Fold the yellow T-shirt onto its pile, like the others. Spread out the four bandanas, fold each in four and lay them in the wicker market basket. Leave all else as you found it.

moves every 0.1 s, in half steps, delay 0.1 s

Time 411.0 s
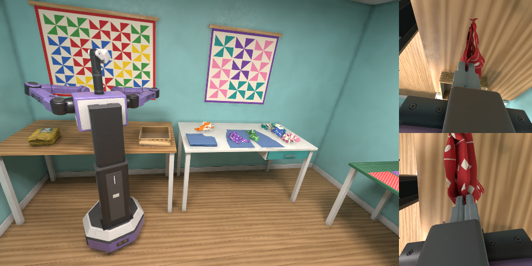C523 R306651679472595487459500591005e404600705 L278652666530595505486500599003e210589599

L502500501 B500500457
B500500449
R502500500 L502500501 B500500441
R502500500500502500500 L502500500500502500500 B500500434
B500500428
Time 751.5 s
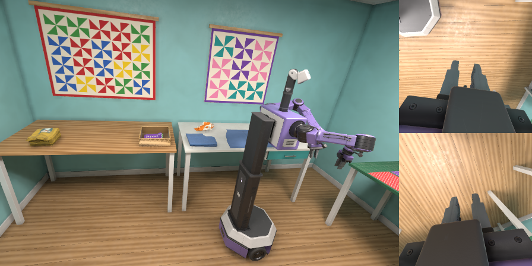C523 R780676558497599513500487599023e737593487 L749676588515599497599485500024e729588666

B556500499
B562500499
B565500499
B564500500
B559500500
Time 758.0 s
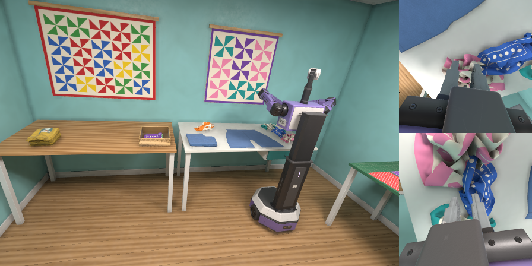C523 R791673793494600496416492447023e857590746 L749673762503599512536487592024e672584741

R511486501504430493500 L475486500498538507500
R511488501505432495500 L475486500500540506500
R508488500505432495500 L476486502500540506500
R508488500503432495500 L480486501500540506500
R508490500503432495500 L482488501500538506500
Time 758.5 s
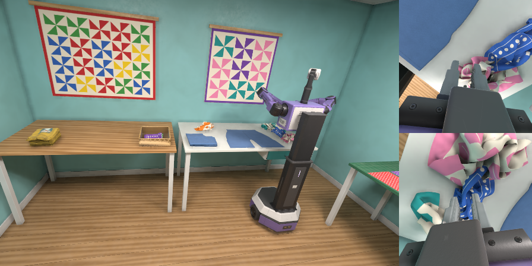C523 R793671793500600497450497414023e856587746 L744670762502599511560490579024e669581739

R509492502503432495500 L482488502500538506500
R506492500505430495500 L483488504501538506500
R504492501505430495500 L483488504501538504500
R504492501503430497500 L484486504503538503500
R504492501503432497500 L484488504503538503500
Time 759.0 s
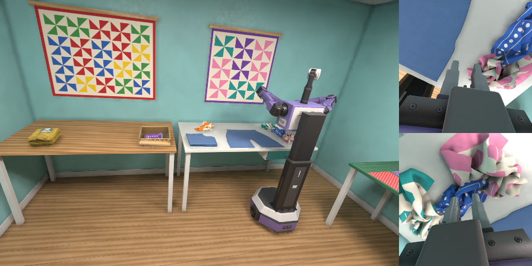C523 R795669793504600501500501400023e855584746 L740667763501599511581493558024e666578737

R504492501503432497500 L485488506503538505500
R506494500503432495500 L485490508503536505500
R504494501503430495500 L485488508503536503500
R504494501503430495500 L485488508503536503500
R502494501503432497500 L485490508503538503500
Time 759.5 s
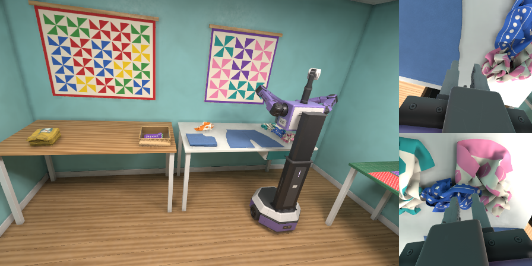C523 R796667793505600506551503414023e856582744 L737665764501599513595495532024e663576735

R502494500501432498500 L487490507503538505500
R504496499501432498500 L490490509505538503500
R504496499503430495500 L490490509505538503500
R502496501503430495500 L490490511503538503500
R500496500503432495500 L490490511503536505500
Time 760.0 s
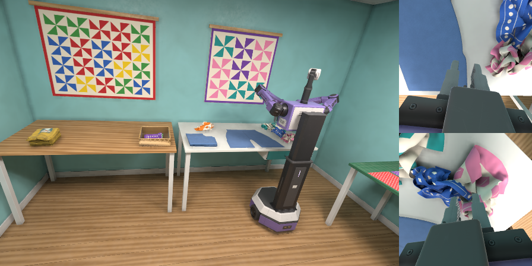C523 R797666794503599511587502452023e858582742 L734662766503599515600496503024e660574733

R500496500503440497500 L492492510503532503500
R500498498501448498500 L494494508503528503500
R502498500501460498500 L497496505502522501500
R500500500501470498500 L499496504502516501500
R500500500 L499498502
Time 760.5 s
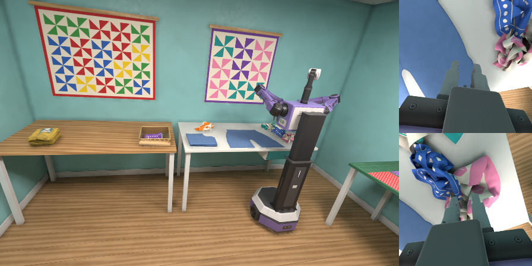C523 R797665794501599514600500494023e860581740 L733661768504599517598499479024e658573732

R500500500500492500500
hold
hold
hold
R495500503500506500500
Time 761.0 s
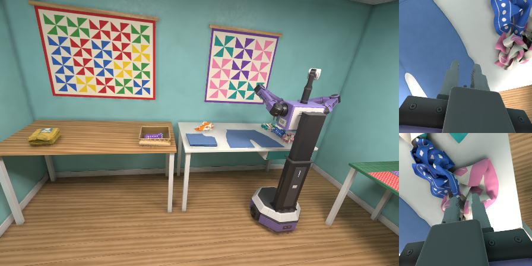C523 R797665794500599514600500502023e860581739 L733660769504598517597500476024e658573732

R489500507500512500500
R483500513498518500500
R477502516498524500503
R472502521496530501500
R467504525496538501500
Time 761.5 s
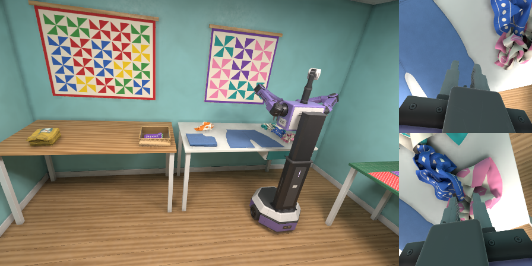C523 R793666796502599512599500488026e855580744 L733660769504598517597500476024e658573732

R463506526496540501500
R463508526496542501500
R465510525496540501500
R467512525497542503500
R469514522497540503500
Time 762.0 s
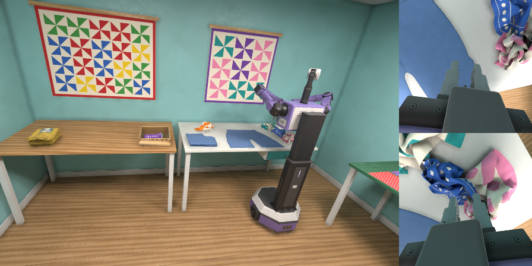C523 R786667802504600508592499460026e847579751 L733660769504598517597500476024e658573732

R468514520497542503500
R470516520496542501500
R470516520498542500503
R470518518496540501500
R471518518496540501500
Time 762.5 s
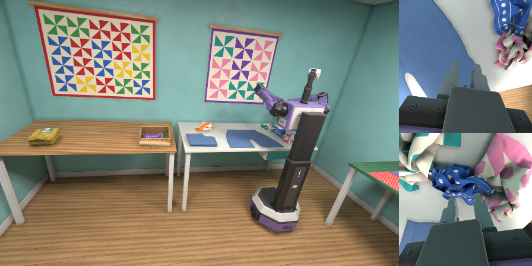C523 R779671806505600504574499433029e838582757 L733660769504598517597500476024e658573732

R471520516496540501500
R473522515498542500500
R473522515498542500500
R474522513497542503500
R472524513497540503500
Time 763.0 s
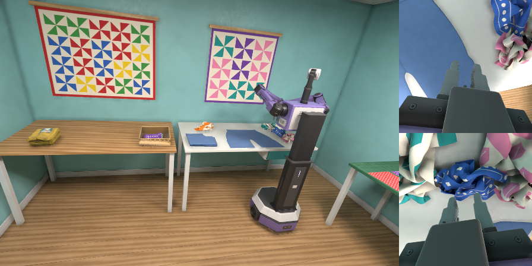C523 R773675810505600499550497413029e830585762 L733660769504598517597500476024e658573732

R472528513497540503500
R472534513499540502500
R474540511499542502500
R475546508499542502500
R477550508499540502500
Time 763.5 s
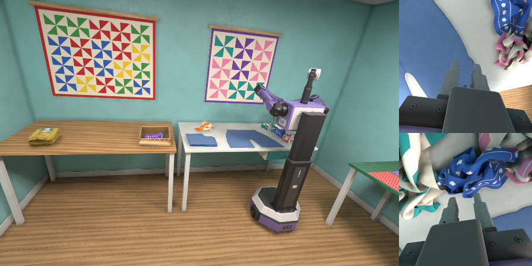C523 R767683813503600496520495402029e824591765 L733660769504598517597500476024e658573732

R483554506499538502500
R488558503500532502500
R494558501500522502500
R498554499
R499544496
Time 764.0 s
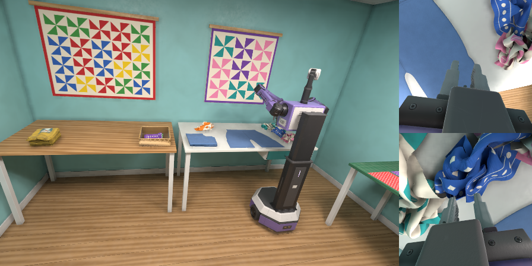C523 R764695814500600494496494400029e819600767 L733660769504598517597500476024e658573732

R500532498
R501518498
hold
hold
hold
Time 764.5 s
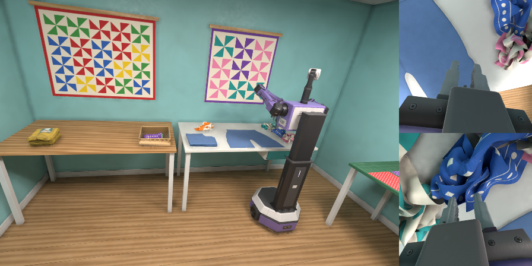C523 R764700813500600495496495400029e818603768 L733660769504598517597500476024e658573732

R500500500500500500488
hold
hold
hold
R500500498500500500483
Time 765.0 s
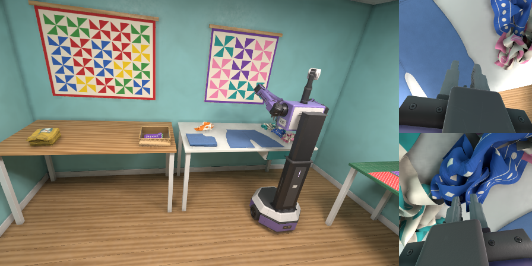C523 R764701813500600495496495400017e818604768 L733660769504598517597500476024e658573732

hold
R500500500
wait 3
R500494498
R500486498502498500500
R500478498
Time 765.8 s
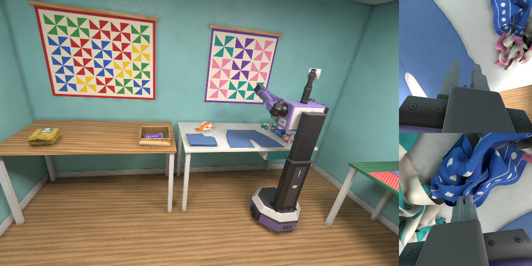C523 R764700813500600495496495400002e818603768 L733660769504598517597500476024e658573732

R500470498504496501500
R500462498504494501500
R500454498506494500500
R501450498506492499500
R501448496506492499500
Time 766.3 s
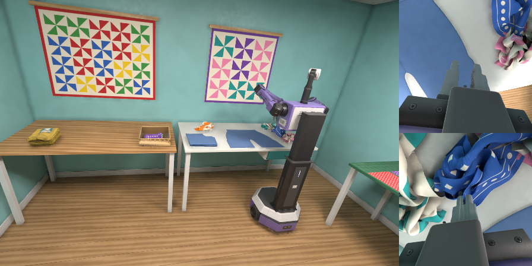C523 R764692813500600498499498400002e821599767 L733660769504598517597500476024e658573732

R501450496506490499500
R501450496508488498500
R501450496510486498500
R501450496510486498500
R501448496510486498500
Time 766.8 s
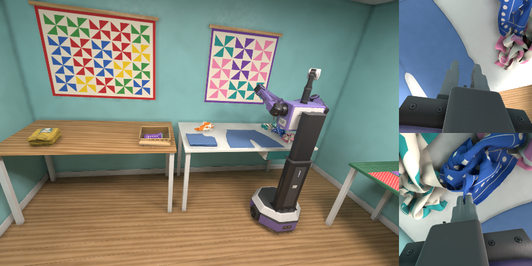C523 R764681812501600504508504400002e825591765 L733660769504598517597500476024e658573732

R501450496510486498500
R500450494510486498500
R502450493510486498500
R502450493510486498500
R502450493508486498500
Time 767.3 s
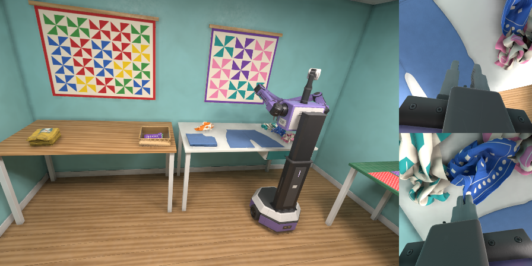C523 R765669811502599513520512403002e829582761 L733660769504598517597500476024e658573732

R500456494508488498500
R500462494508488498500
R500472494506492499500
R501478496504494499500
R500486498
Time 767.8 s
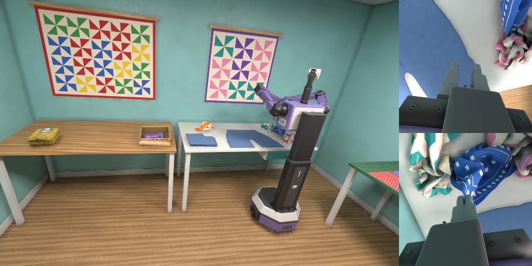C523 R765662809502598518527517405002e831578759 L733660769504598517597500476024e658573732

hold
hold
hold
hold
hold
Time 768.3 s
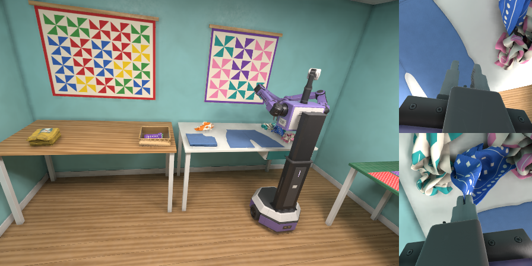C523 R765660809502598518528517405002e831577758 L733660769504598517597500476024e658573732

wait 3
R500492500502498500500
R500480500504498499500
R501466498508498500500
R501454496510498499500
R500440494512496499500
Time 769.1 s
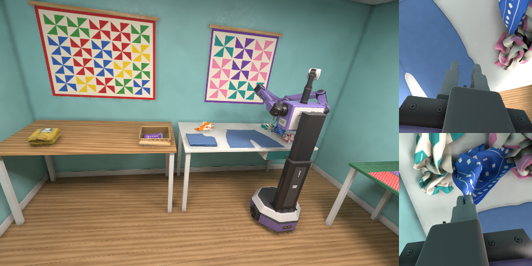C523 R765657809502598521529520406002e832575756 L733660769504598517597500476024e658573732

R501428496514496498500
R500422494516496498500
R500420492516496498500
R500422492516496498500
R499422490516496496500
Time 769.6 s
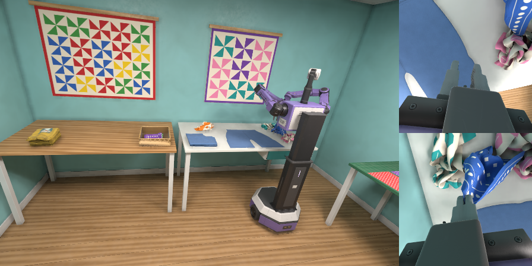C523 R765642808502595531531529409002e835569752 L733660769504598517597500476024e658573732

R500420492516496498500
R499420490516496498500
R499420490516496498500
R501422487516496498500
R498422486516496498500
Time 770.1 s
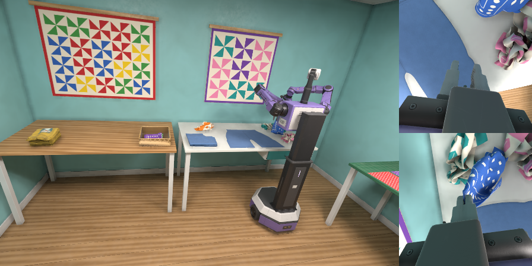C523 R765623806502590543535540415002e838560743 L733660769504598517597500476024e658573732

R498422486515498500500
R496422484515498500500
R496422483515498500500
R495422481515496500500
R495422481515496500500
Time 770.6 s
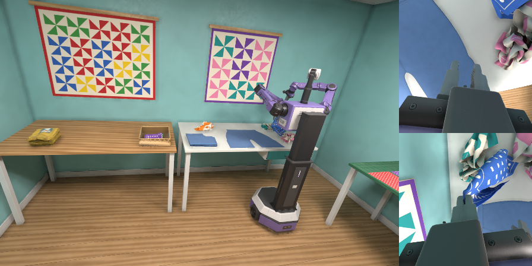C523 R764606802501585553537549421002e840555736 L733660769504598517597500476024e658573732

R495422481515496500500
R495424481515498500500
R495432481513498501500
R496442483510498499500e505494486
R497458486508498500500e506502499
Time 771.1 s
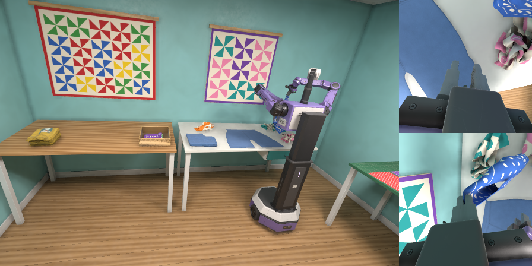C523 R763590798499579562538557427002e841551730 L733660768504598517597500476024e658573732

R498468490e505506503
R499482496504500501500e502504501
hold
hold
hold
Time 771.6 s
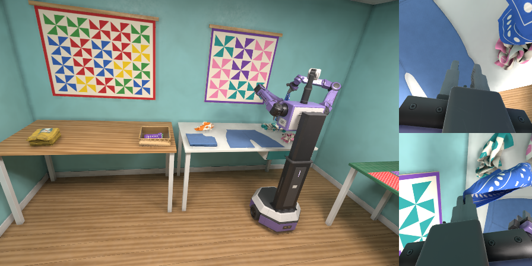C523 R763584796499576564538560430002e841552731 L733660769504598517597500476024e658573732

hold
hold
hold
hold
B499500502
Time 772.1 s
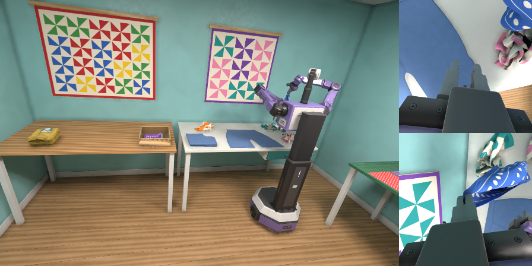C523 R763584796499576565538560430002e841552731 L733660769504598517597500476024e658573732

B497500508
B495500515
B492500523
R497498497 B490500531
B487500538
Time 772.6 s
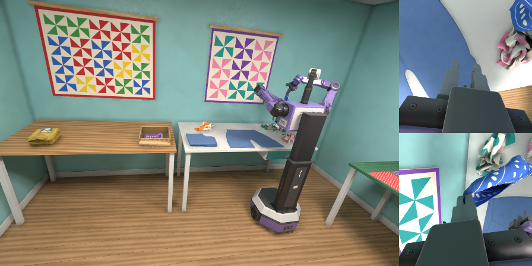C523 R758584795496576564541560431002e838552733 L729661765504598517598500480024e655573723

R497498497 L498498499 B485499545
B482499551
B480499557
L499500496 B478499561
R500498498 B477499567
